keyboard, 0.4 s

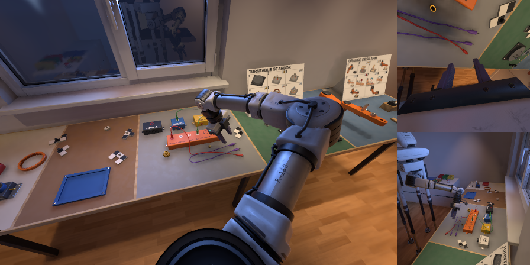R 131 520 509, 48 88 -3, 57 -28 77, 44. Base. Head 10 44. Camera 1410, 0 69 72, 100 0 0

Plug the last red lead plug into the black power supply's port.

> d35 f13 s6 k11 q10 l8
